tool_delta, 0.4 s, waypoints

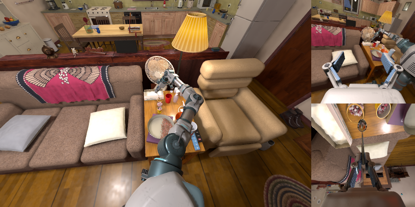R 9 684 723, -47 88 1, -4 -1 -100, 8. L -477 383 -129, 25 7 97, 96 -17 -24, 96. Base. Head -72 50. Camera 914, 0 77 64, 100 0 0

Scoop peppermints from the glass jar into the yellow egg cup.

R528478532503492504492 L500500500500500500500 B500500500 E501500
